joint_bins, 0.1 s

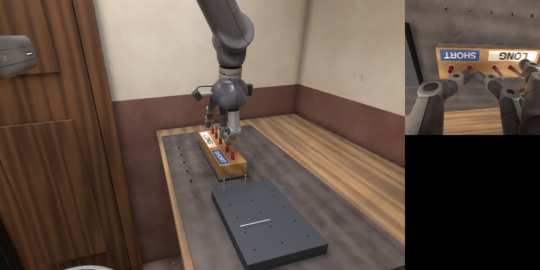R joints 13 56 16 94 -21 37 -92, 637 24 113, 1 12 -99, 3 99 12, 4, tips 0 -15 176, 30 95 176, 0 12 178, -30 108 170. Torso joints 924. Camera 399 -584 397, 24 89 -40, 96 -27 -3

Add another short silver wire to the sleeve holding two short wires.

128 128 128 128 128 128 128 20 128 127 128 128 135 124 128 129 128 128 132 125 128
